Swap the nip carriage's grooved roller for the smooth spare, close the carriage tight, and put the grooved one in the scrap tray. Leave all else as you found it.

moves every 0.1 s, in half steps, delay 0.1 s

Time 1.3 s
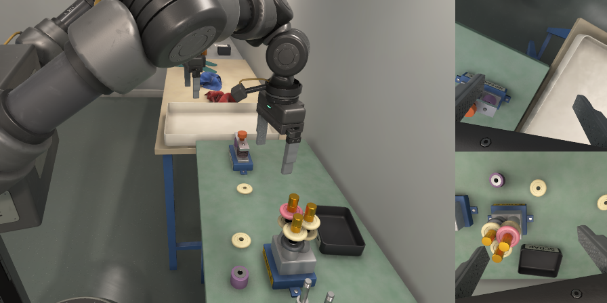C531 R528585389500600500466500594110e484510343 L473595509500600500466500594110e413516520

hold
L500498500
R500502500e505498497 L500492500e500492500
Re507492495 L500484500e500484500
Re510488492 L500476500e500476500
Re512486492 L498470500e500470500
Re514482491 L498464500e500464500
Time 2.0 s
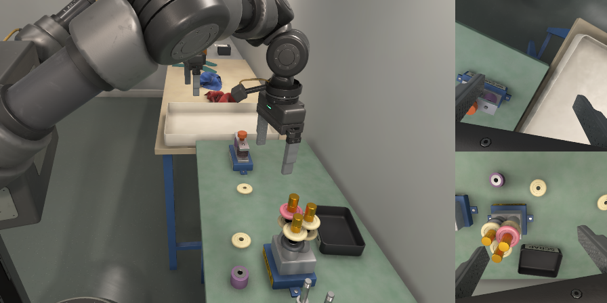C531 R529586389500600500466500594110e486509343 L473593509500600500466500594110e413513520

Re516480491 L500458500e500458500
Re518480492 L500456500e500456500
Re516480491 L500456500e500456500
Re516480493 L500456500e500456500
Re513480495 L500458500e500458500
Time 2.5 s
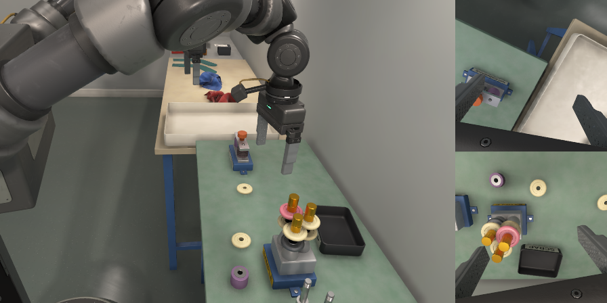C531 R529586389500600500466500594110e489505341 L473583509500600500466500594110e413503520

Re513482495 L500462500e500462500
Re511486496 L498468500e500468500
R500498500e509488496 L500474500e500474500
Re505492497 L500482500e500482500
L500490500
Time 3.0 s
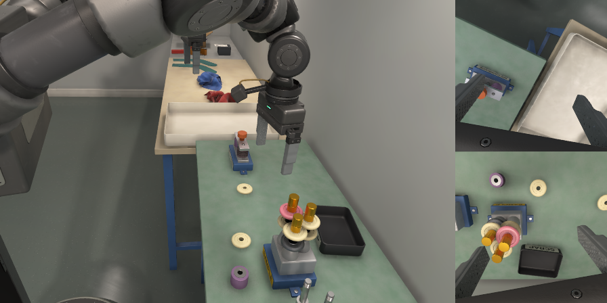C531 R528586389500600500466500594110e492501340 L473574509500600500466500594110e413494520

hold
hold
hold
B500500502
B501500509
B503500522
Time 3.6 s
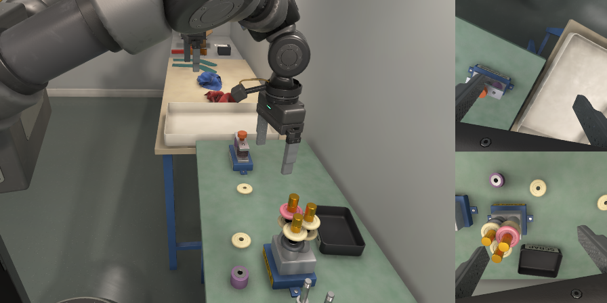C531 R529586389500600500466500594110e492500340 L473573509500600500466500594110e413493520

B505500536
R499498506 B507500549
R498498508 L496502507 B509500559
B510501567
B511501573
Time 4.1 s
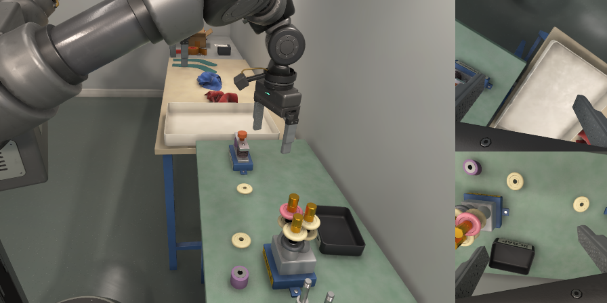C531 R530585413500600500453500588110e501500359 L458573523500600500453500588110e397493526

B511501577
L498498500 B511501577
R498500502 B511501574
B510501569
R500500500 B509501562
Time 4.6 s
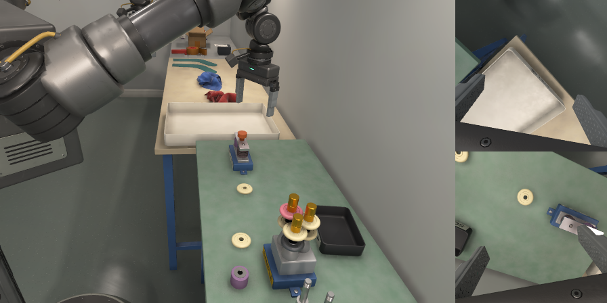C531 R522585459500600500431500572110e509500399 L422573545500600500431500572110e363493530

B508501553
R501498494 L501498496 B506500541
L503498496 B504500528
R503498495 B502500515
R505500495 L505498495
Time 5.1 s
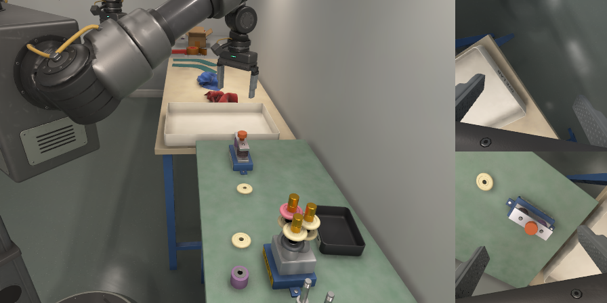C531 R510585486500600500419500559110e508500425 L397573554500600500419500559110e341493528

L505498497
hold
hold
hold
hold
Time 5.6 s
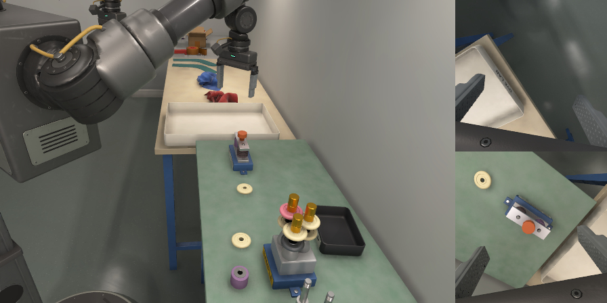C531 R510585486500600500419500558110e509500426 L397573553500600500419500558110e341493528

hold
hold
R505516503500502500460
R509534508500506500460
R514560513500512500460
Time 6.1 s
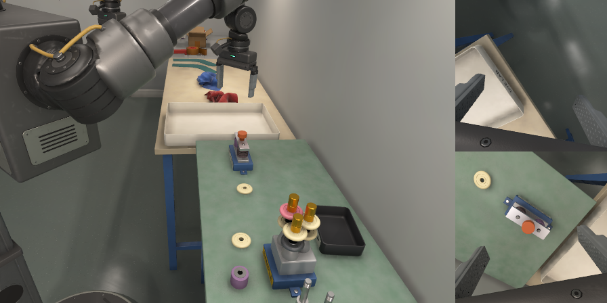C531 R510586487500600500419500558110e509501426 L397573553500600500419500558110e341493528

R521580519500516500500e517568526
R524594521500516500460
R526598522500518500500
R522594521500518500500e509582526
R519588516500516498500e505580526
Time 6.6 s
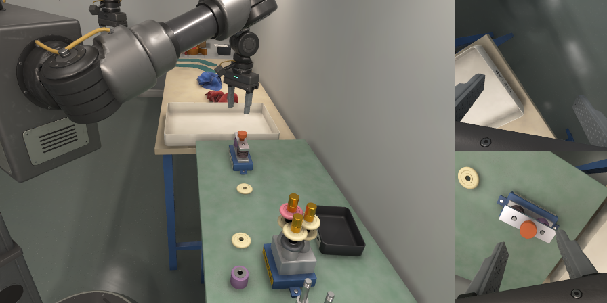C531 R515605491500600500426500568056e512516432 L397573554500600500419500558110e341493528

R514570513502512498500
R511550508502508498500
R505524503
R502510500500502500500
hold
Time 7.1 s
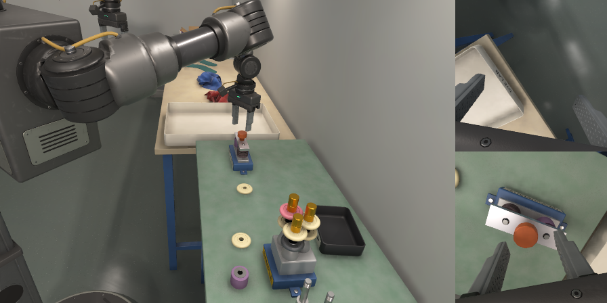C531 R519621494500600500433500574056e512529436 L397573554500600500419500558110e341493528

hold
hold
R506514493
R509532488
R506546489e514540493
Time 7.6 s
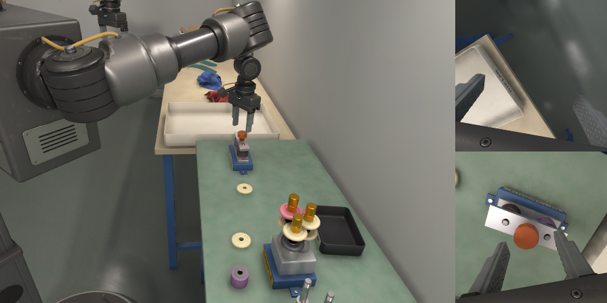C531 R519622493500600500434500575056e512530436 L396573554500600500419500558110e341493528

R503546496
R500530500
R500512500
hold
R500500500500500500460
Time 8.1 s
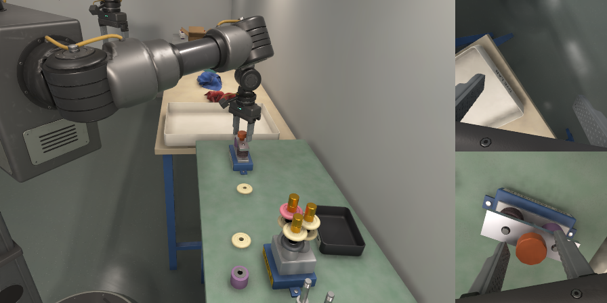C531 R520630493500600500433500575056e514537436 L397573554500600500419500558110e341493528

R500500500500500500460
R500500500500500500460
R500500500500500500460
R500498500500500500461
hold
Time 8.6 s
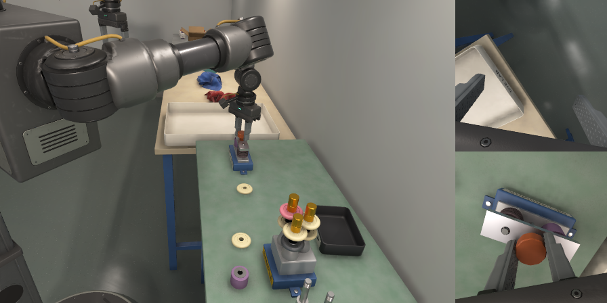C531 R520630493500600500433500575032e514537436 L397573554500600500419500558110e341493528

hold
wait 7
R500496498500454500500
R500496498500408500500
R500496498500380500500
R500496498500376500500e495486503
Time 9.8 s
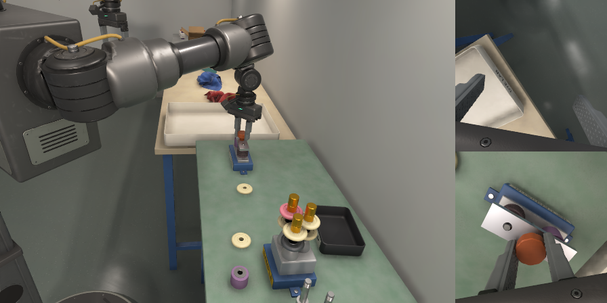C531 R520630493500600500415500553032e513536436 L397573554500600500419500558110e341493528

R500496498500374500500
R500496498500376500500e500498500
R500496498500376500500
R500496498500374500500e500500500
R500496498500376500500e500500500
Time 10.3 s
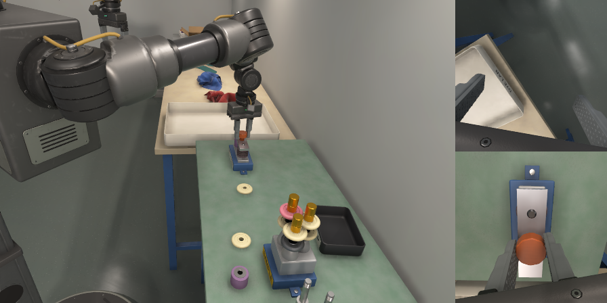C531 R520630493500600500411500454032e513533436 L397573554500600500419500558110e341493528

R500496498500376500500e502506498
R500496498500376500500
R500496498500376500500e500494498
R500496498500374500500e500500500
R500496498500374500500e502506498
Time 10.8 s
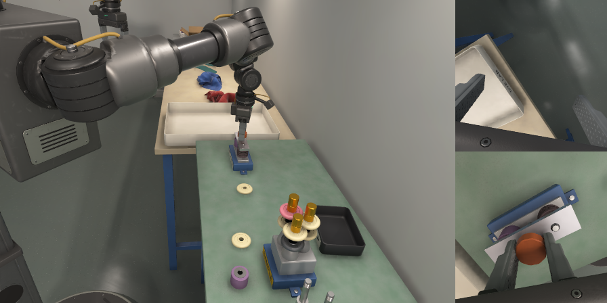C531 R520630493500600500494500400032e513533436 L397573554500600500419500558110e341493528

R500496498500376500500
R500496498500374500500e498494502
R500496498500374500500e500500500
R500496498500376500500
R500496498500374500500e500494498
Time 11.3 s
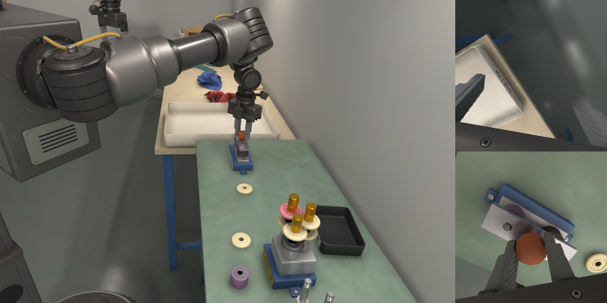C531 R520630493500600500584500445032e513533436 L397573554500600500419500558110e341493528

R500496498500374500500e500500500
R500496498500374500500e502504498
R500496498500374500500e500500500
R500496498500374500500e500498500
R500496498500376500500e500500500
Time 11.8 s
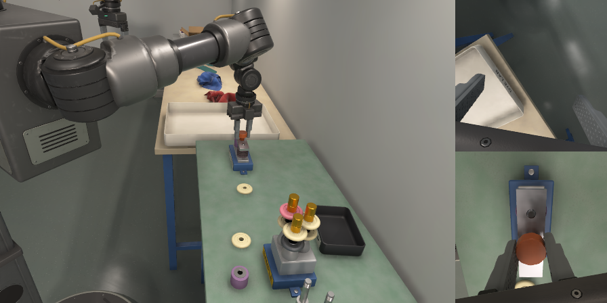C531 R520630493500600500589500545032e513533436 L397573554500600500419500558110e341493528

R500496498500374500500
R500496498500382500512
R500496498500416500500
R500496498500468500500
R498498500500534500500
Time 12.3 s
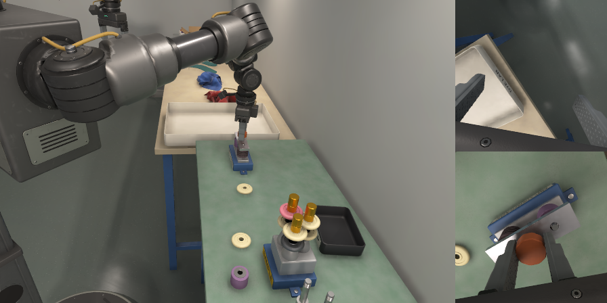C531 R520629493500600500515500599036e512531437 L397573554500600500419500558110e341493528

R500500500500586500500
R500502500500616500500
R500500500500626500500
R498500500500626500500
R498500500500626500500
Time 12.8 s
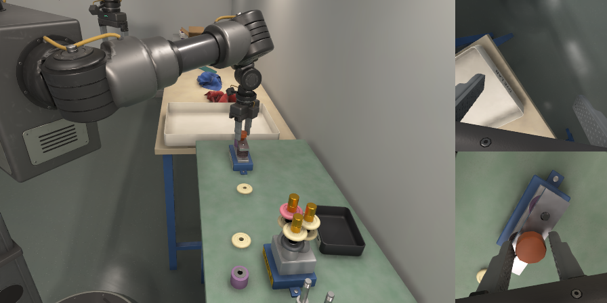C531 R520629493500600500571500570044e514535436 L397573554500600500419500558110e341493528

R500500500500624500500
R500500500500626500500e502516498
R500500498500626500500e500506498
R500500500500624500500e500502500
R500500500500624500500e498498502
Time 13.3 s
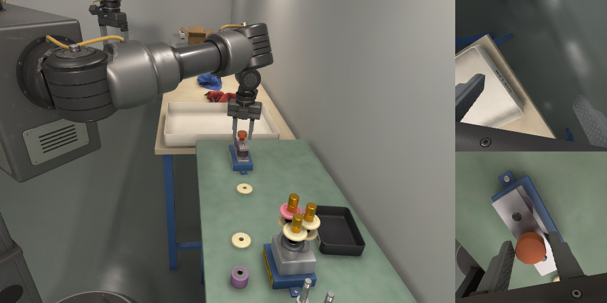C531 R520629492500600500596500473044e515540435 L397573554500600500419500558110e341493528

R500498500500624500500e498496502
R498500500500624500500e500498500
R500498500500626500500e500496500
R500500500500624500500
R500502498500626500500e502504498
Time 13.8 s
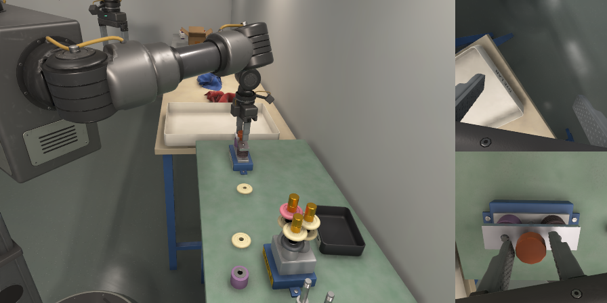C531 R520629493500600500526500403044e515539435 L397573554500600500419500558110e341493528

R500500500500626500500e498498502
R500498500500624500500
R498498500500624500500e500498500
R500500498500624500500e502496498
R500500500500624500500e498498502
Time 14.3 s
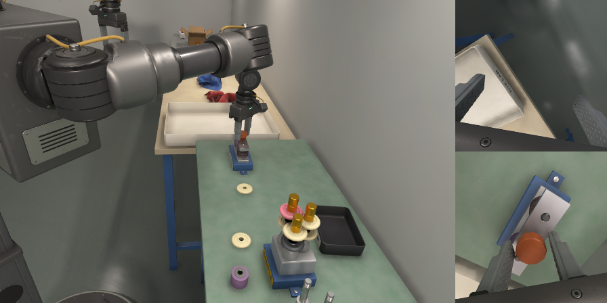C531 R520629493500600500429500429044e515540435 L397573554500600500419500558110e341493528

R500500500500626500500e498502502
R500500500500624500500e498500502
R500498500500624500500e500500500
R498500500500624500500e502498500
R500500500500618500460
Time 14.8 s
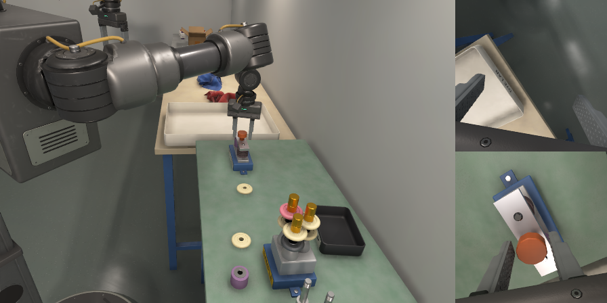C531 R520629493500600500403500525044e515540435 L397573554500600500419500558110e341493528

R500500500500582500460
R500502498500540500460
R500500498500512500467
hold
hold
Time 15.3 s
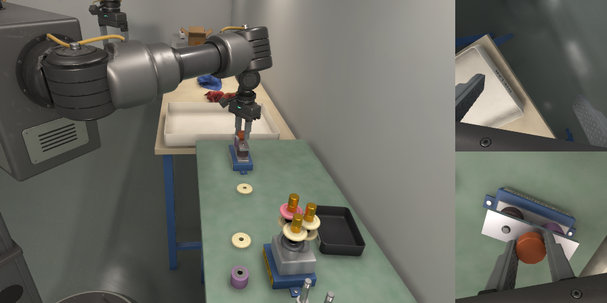C531 R520629493500600500433500575032e515541435 L397573554500600500419500558110e341493528

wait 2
R500500498500454500500
R500500498500408500500e500478500
R500500498500378500500
R500500498500374500500
R500500498500374502500e491470506
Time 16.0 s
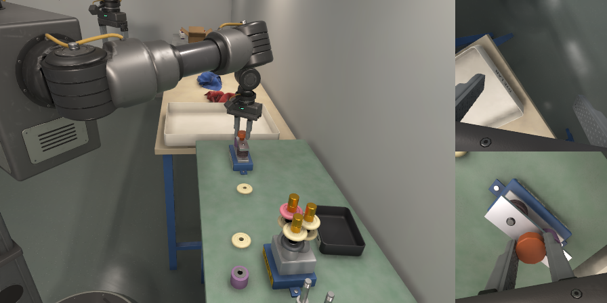C531 R520629493500600500407500536032e514538435 L396573554500600500419500558110e341493528

R500500498500374500500
R500500498500374500500e493482505
R500500498498376500500e498496502
R500500498498376500500
R500500498498376500500e497502504
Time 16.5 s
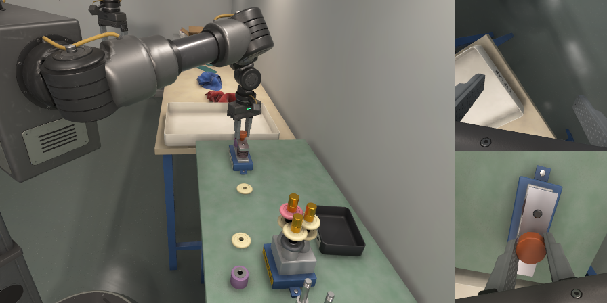C531 R520629493500600500423500437032e513533436 L396573554500600500419500558110e341493528

R500500498498374500500e500506502
R500500498500376500500
R500500498500374500500e500498500
R500500498498374500500e498498502
R500500498500376500500e500502500
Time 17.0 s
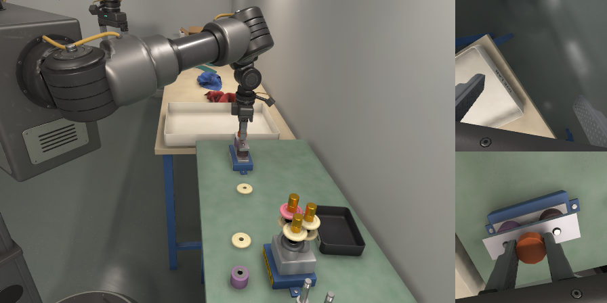C531 R520629493500600500516500401032e513533436 L397573554500600500419500558110e341493528

R500500498500376500500e498496502
R500500498500376500500e497500504
R500500498500376500500e500500500
R500500498500376500500e500506502
R500500498500374500500
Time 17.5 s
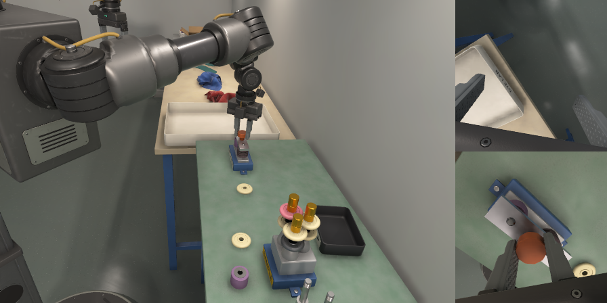C531 R520629493500600500593500464032e513533436 L397573554500600500419500558110e341493528

R500500500500374500500e500500500
R500500500500374498500e500502500
R500500500500374500500e502506498
R500500498500374500500
R500500498500374500500
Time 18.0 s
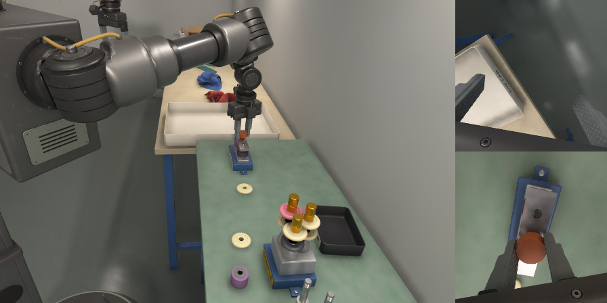C531 R520629493500600500578500562032e513533436 L397573554500600500419500558110e341493528

R500500498500380500511
R500500498500416500500
R500500498500466500500
R500500502502534500500
R500500500500588500500
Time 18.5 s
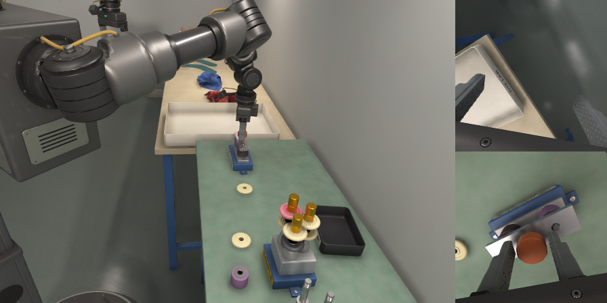C531 R520629492500600500512500599043e511529437 L396573554500600500419500558110e341493528

R500500500500618500500
R500500500500624500500
R500500500500624500500
R500500500500624500500
R500500500500624500500
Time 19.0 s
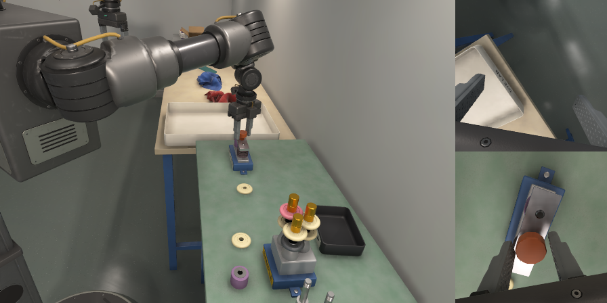C531 R520629492500600500584500554043e514535436 L397573554500600500419500558110e341493528

R500500500500626500500
R500500500500626500500e505514497
R500500498498624500500e500502502
R498498500498624500500e497494504
R498498502500624500500e498498502
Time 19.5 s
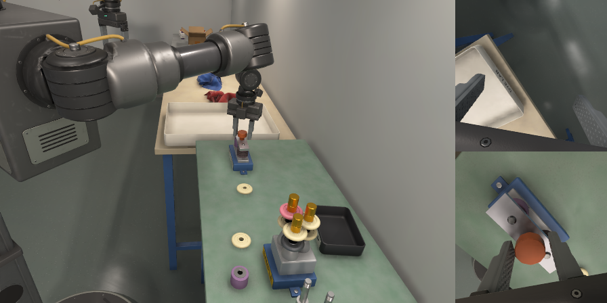C531 R520629492500600500589500454043e515540435 L397573554500600500419500558110e341493528

R500500500500626500500e502500498
R500500500500626500500e502502498
R500500498500624500500e498504500
R500500500500624500500e500498500
R500498500500624500500e500498500
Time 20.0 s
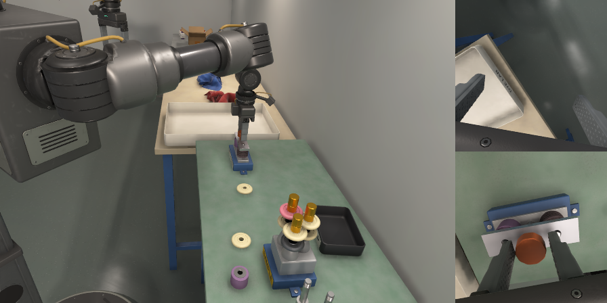C531 R520629492500600500505500400043e515540435 L397573554500600500419500558110e341493528

R500500500500626500500e498498502
R498502500500626500500e498498502
R500500500500626500500
R500498500500624500500e500502500
R500500498500626500500e502500498
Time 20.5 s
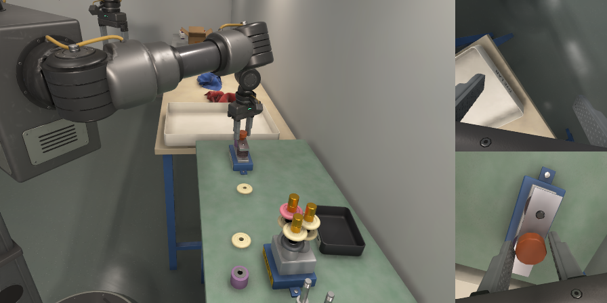C531 R520629493500600500416500445043e515540435 L397573554500600500419500558110e341493528

R500500500500624500500e495496503
R500500500500624500500e502500500
R500498500500624500500e498498502
R500500498500616500460e502502498
R500500500500582500460
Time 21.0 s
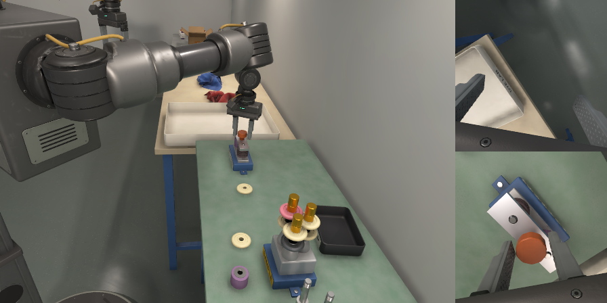C531 R520629493500600500411500545043e515540435 L397573554500600500419500558110e341493528

R500500500500542500460
hold
R500500498500502500490
R500500498500500500490
R500500498500500500490
hold
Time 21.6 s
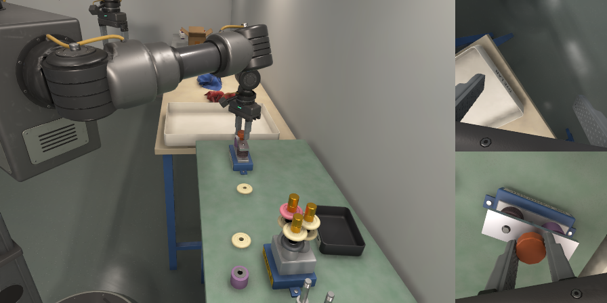C531 R520629493500600500433500575032e515540435 L396573554500600500419500558110e341493528

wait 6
R500500498500454500500
R500500498500408500500
R500500498500378500500e493470505
R500500498500376500500
R500500498500374500500
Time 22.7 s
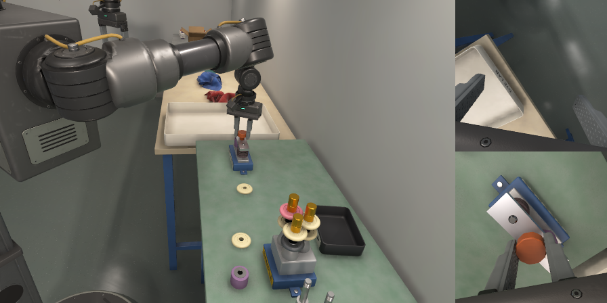C531 R520629493500600500403500525032e514538435 L396573554500600500419500558110e341493528

R500500498500374500500
R500500498500374500500e495488503
R500500498498376500500e498496502
R500500498498376500500e500502500
R500500498498376500500e497502504
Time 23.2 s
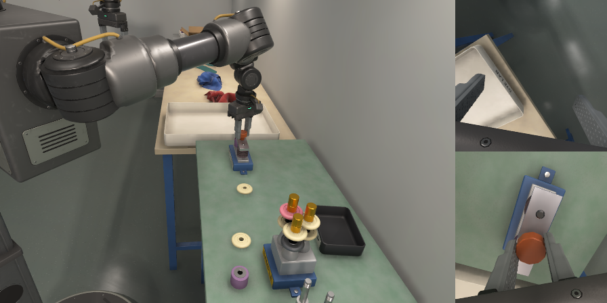C531 R520629493500600500430500429032e513533436 L396573554500600500419500558110e341493528

R500500498500376500500
R500500498500376500500e498496502
R500500498498376500500e500502500
R500500498500374500500
R500500498500374500500e497500504
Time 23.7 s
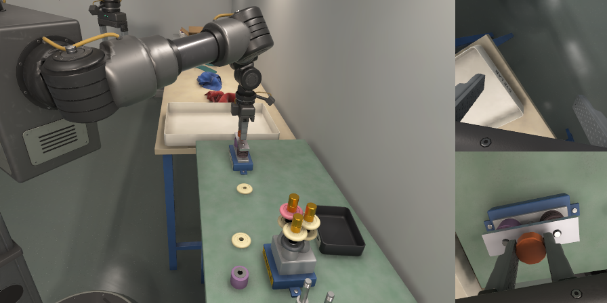C531 R520629493500600500526500403032e513533436 L396573554500600500419500558110e341493528

R500500498500376498500e500500500
R500500498500376500500e500506502
R500500498500374500500e500500500
R500500500500374500500e497502504
R500500500500374500500e500502500
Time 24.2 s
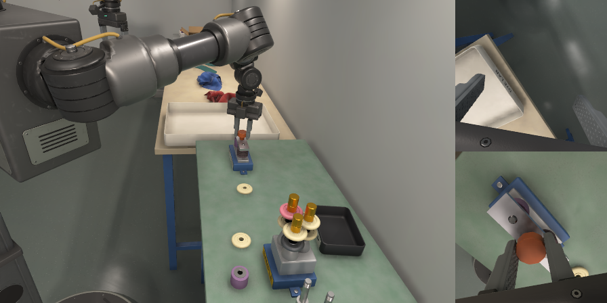C531 R520629493500600500596500474032e513533436 L397573554500600500419500558110e341493528

R500500500500376500500e500500500
R500500500500374500500e500500500
R500500500500374500500e500500500
R500500500500374500500e500500500
R500500500500374500500
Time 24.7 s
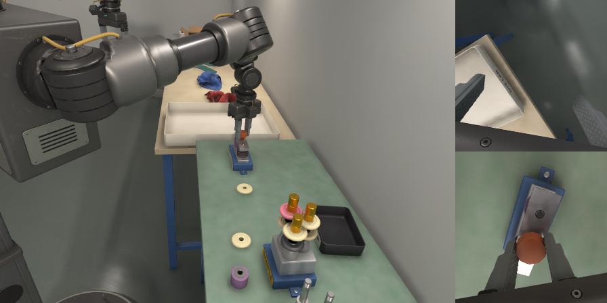C531 R520629493500600500571500570032e513533436 L397573554500600500419500558110e341493528

R500500498500380500511
R500500498500418500500e498490500
R500500500500466500500
R500498502502534500500
R500500500500588500500
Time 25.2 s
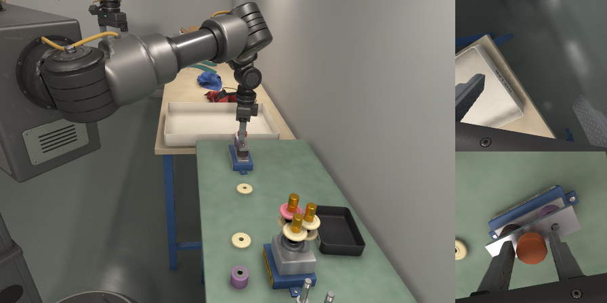C531 R520629493500600500514500599043e512531437 L396573554500600500419500558110e341493528

R500500498500618500500
R500500500500624500500
R500500500500624500500
R500500500500624500500
R500500498500626500500
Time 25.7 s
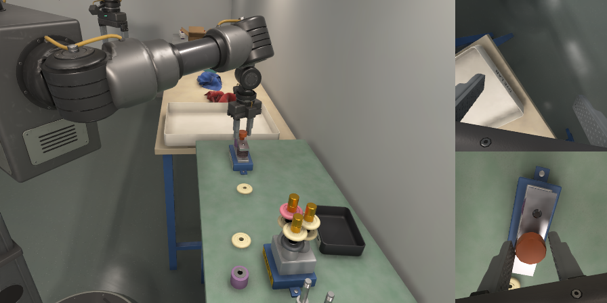C531 R520629493500600500589500545043e514537435 L397573554500600500419500558110e341493528

R500500500500624500500e502508498
R500500500500624500500e498498502
R498498500500624500500e497496504
R498498500500626500500e500500502 Le500500500
R500500500500624500500e500496500
